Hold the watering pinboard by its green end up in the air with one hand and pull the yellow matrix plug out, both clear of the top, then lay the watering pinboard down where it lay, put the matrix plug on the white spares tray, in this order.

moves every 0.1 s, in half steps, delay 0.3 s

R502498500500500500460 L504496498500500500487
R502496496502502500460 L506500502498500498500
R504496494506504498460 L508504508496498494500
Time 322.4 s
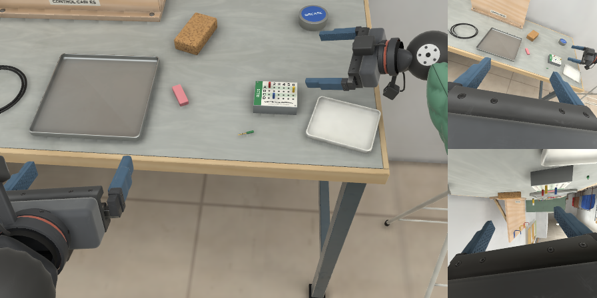C554 R539672425412533536468516407110e632706299 L452622329501543590600495501110e392619171

R504494488514506494460 L515512519492496488500
R503492484522510489460 L523522531487496482500
R503488478528514487467 L529528541481494475500
R505486476531516485500 L532530547477492471500
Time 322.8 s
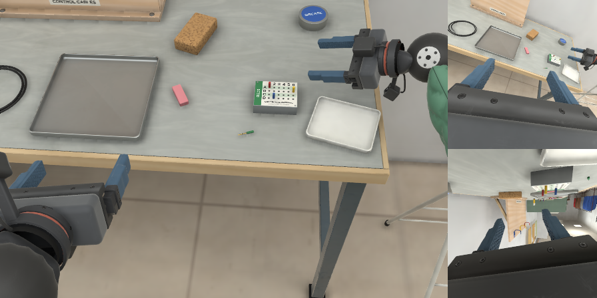C554 R539672424414533538466519408060e632706298 L453622330502545589600492502097e392620172

R503484474533516485500 L536534549477490471500
R501484472533516483500 L536534549477490471500
R499480470535516483500 L536534551475490471500
R499478470533516483500 L536532551475488471500
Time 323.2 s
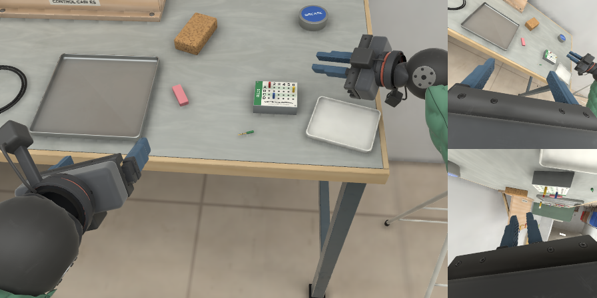C554 R539670420422532553461541418016e633709291 L458629339507556582596475509097e393627186

R495478470533516483500 L536534553475488473500
R495478472533514481500 L536534551475488475500
R491476470533514479500 L538532553475486475500
R489474470531514479500 L538532553475486475500
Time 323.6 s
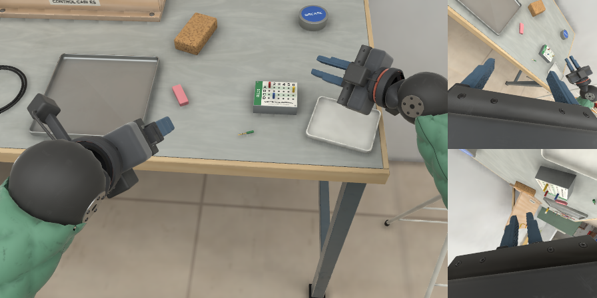C554 R538666414432527569459564435016e630711280 L465637350514568572588458522097e396634204

R487472468531516479500e453504456 L538534553473486475500
R483468467529514477500 L538532553473486477500
R481466467529514475500 L538532555473484477500
R479466467527512475500 L536532555473484479500e545524582
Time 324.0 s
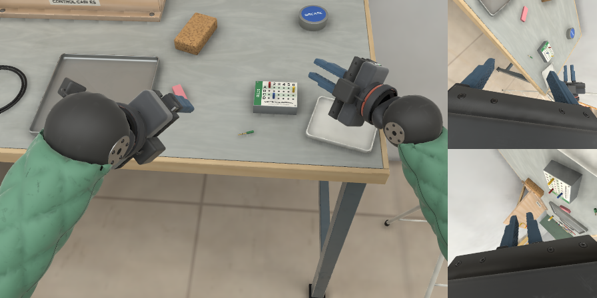C554 R536662408443519580465583456016e623713269 L472645361521577560576448539097e402640222

R473464467523512471500 L538532555473484479500
R469462467519510467500 L540530555473484481500
R467462471511506464500 L538530557471482481500
R467464477503502462500e465494539 L538530557471482483500
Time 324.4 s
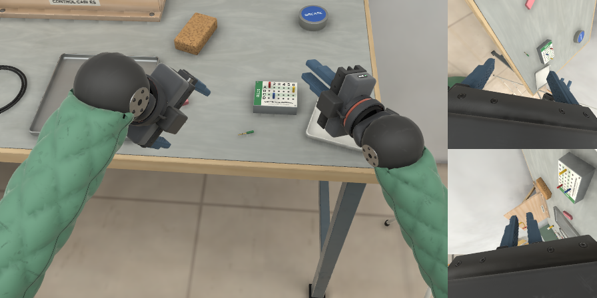C554 R531655401454512588479595477016e613713260 L480652373529584546562447558097e410644238

R468468485493498464500e472492563 L540530557471482483500
R472476491485494465500e475490581 L540530555470482485500
R480482497479488469500 L538530557470482485500
R488488502473486475500 L536528555470484485500
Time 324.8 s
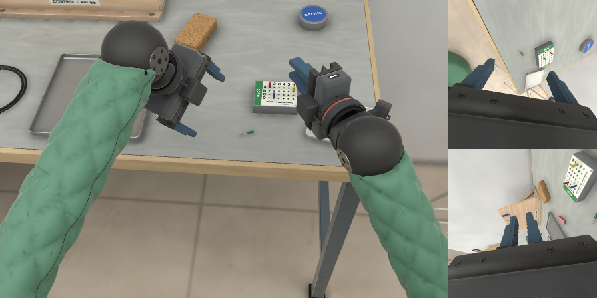C554 R524648395461517591504598483016e604712260 L487659385536588532547453575097e420647255

R492492504469484479500 L538526557468482487500
R498500506469482483500 L538526555468482489500
R504502510468480487500e483478582 L540526555468482489500
R508504510466480489500 L536526555470484489500
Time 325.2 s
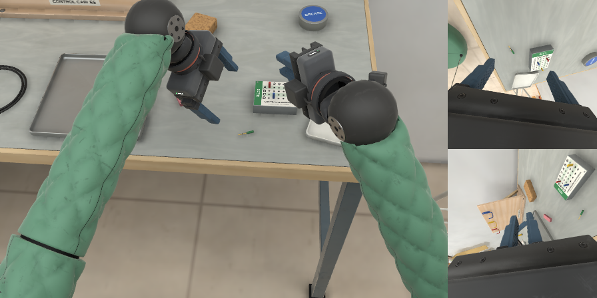C554 R519645395460540583526591469016e600710276 L495666398543589517531468589097e432647270

R508504510468480491500 L534522551472484491500
R508506508472484493500 L529520541476486493500
R506502504480488495500 L521512529482490495500
R504500502488492498500 L511504516488494498500
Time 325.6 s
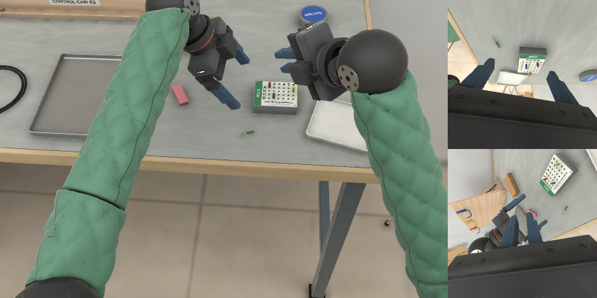C554 R520646398455561565540579453016e596706292 L503673410550587502518488598097e446644285

R502498500492496500500 L506500508
R500496498496498500500
hold
hold
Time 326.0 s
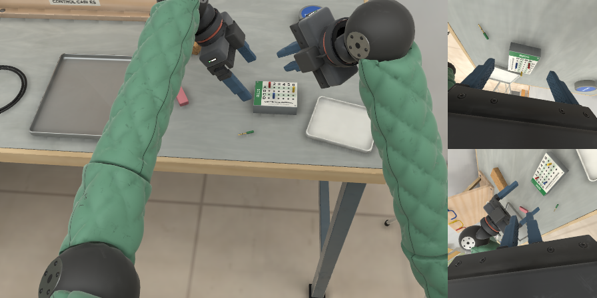C554 R521648399452570552546571447016e593703299 L507676416553585494511500599097e456641294

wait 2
L500496496
R498496494 L500494494
hold
L498494496
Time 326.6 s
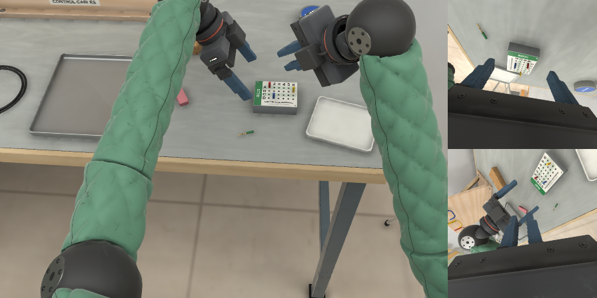C554 R521648399452571551546571447016e592702300 L507676416552585494511500599097e456641295

hold
hold
R500498498498498500500 L504506498
R502500500492494498500 L508518496
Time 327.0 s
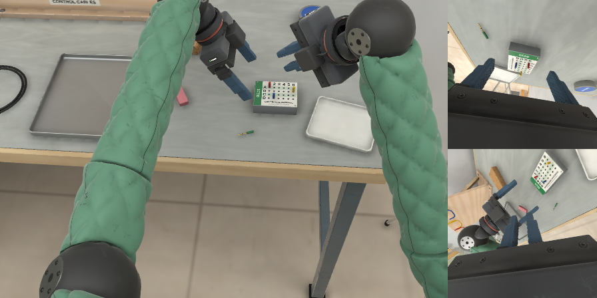C554 R521648399452571551546571447016e592702300 L507675416552585494511500599097e456641295

R506504506484490497500 L514532494
R512506510478486499500 L518544495500498500500
R514506508476486499500 L520548497
R514506506478486499500 L518544497
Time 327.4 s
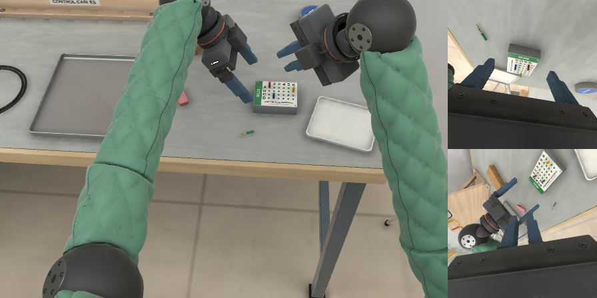C554 R521648399451573547549568445016e592702301 L508678416552585494511500599097e457642295

R508502502484490499500 L514532494
R504500500490494500500 L508520494
R502498498
L500498498500500500500
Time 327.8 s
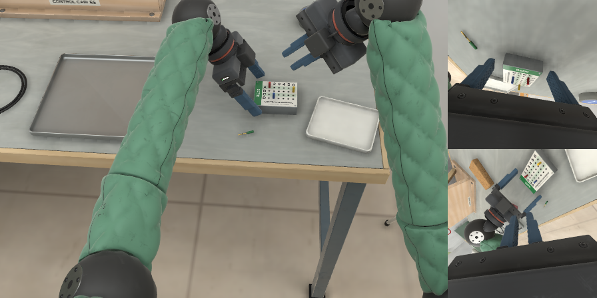C554 R524650402447579530554559440016e589699307 L512688416552585494510500599097e460646294

R500496498500500500500
hold
hold
L500496496
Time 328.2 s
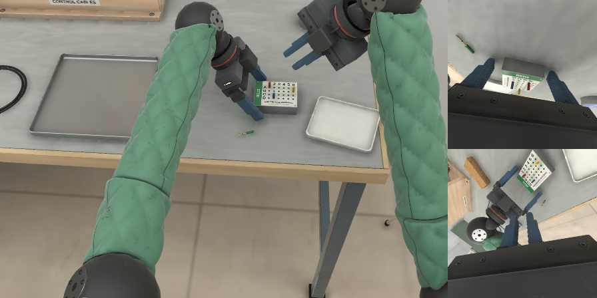C554 R524651402447580526556557439016e588698308 L513691415552585494510500599097e461648293

L500496496500500500460
L500496496500500500460
L500496498500500500460
L500496498500500500460
L500496496500500500490
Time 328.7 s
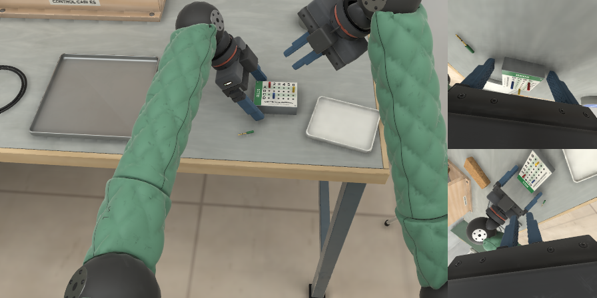C554 R524651402447580526555557439016e588698308 L513691415552585494510500599093e461648293

L500496496500500500490
R498498496 L498490496500500500490
L498476498502500500500
R498500496 L494454496508500500500
R496500498 L488428492516502503500
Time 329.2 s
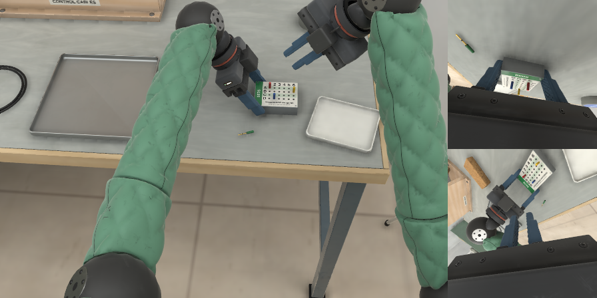C554 R524651402447580526555557439016e588698308 L513690415552585494510500599069e461648294

R494502498 L480420487526502507500e457488481
R492504496 L478426487534504509500e449492470
R490508496 L476444485536506509500
R490510498 L474454485538506509500
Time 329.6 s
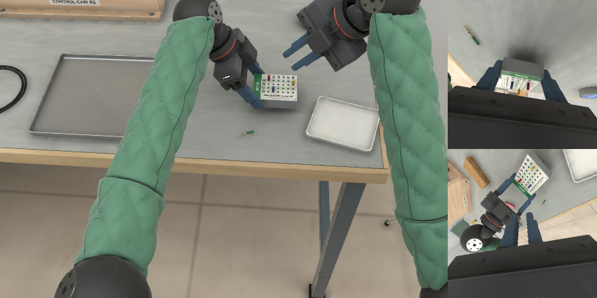C554 R524651402447580526555557439016e588698308 L512683415551586499511495599069e457647292

R492508500 L474462485538504509500
R494506498 L474468485538504511500
R494504498 L478472485534504511500
R496502498 L482478487530504509500
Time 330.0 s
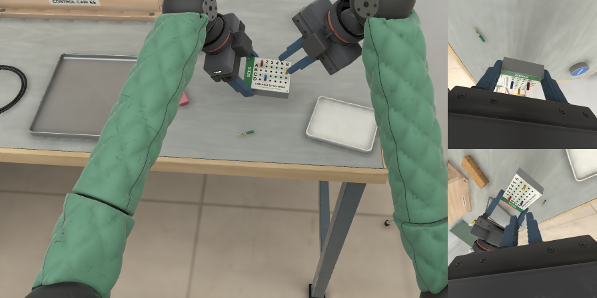C554 R522653402447580526555557439016e588698307 L507671413546587517515474595069e445647283

R498502498 L486482490524502507500
R498500498 L490488494516502505500
L496492496
L500496498502500502500
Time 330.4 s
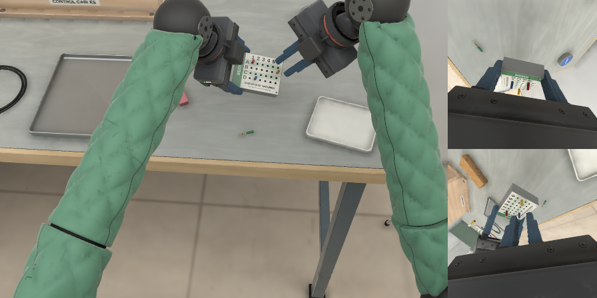C554 R521655402447580526556557439016e588699306 L502665410539583540521450584069e437650274

hold
hold
hold
L500496496
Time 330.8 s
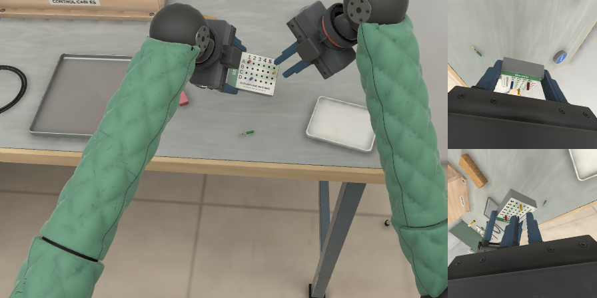C554 R520655402447580526556557439016e588699306 L500664410538581545523445580069e435651271

hold
R502496498
R504496498 L502496498
hold
hold
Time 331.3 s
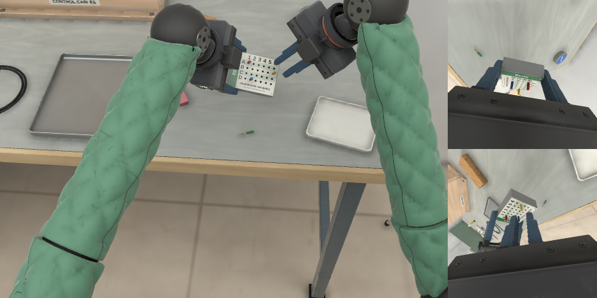C554 R521655402447580526556557439016e588699306 L500664409537581545523445580069e435651271

hold
R496506502498498500500
R490514506
R488522510
R486526512e506500504
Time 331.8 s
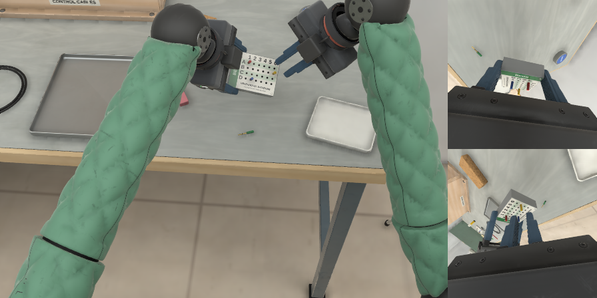C554 R521655402447580526556557439016e588699306 L501664409537581545523445580069e435651271

R488522510
R492516506
R496508502
hold
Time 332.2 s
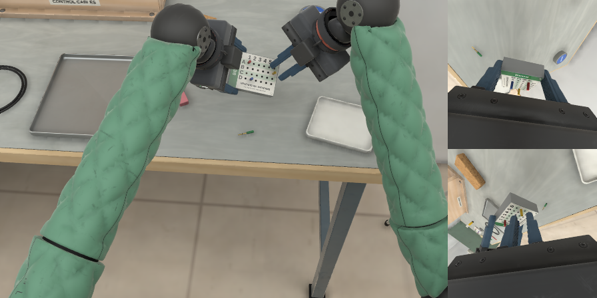C554 R518660404446581525556556439016e589699306 L500664409537581545523445580069e435651271

hold
hold
R500496498500498500484
hold
hold
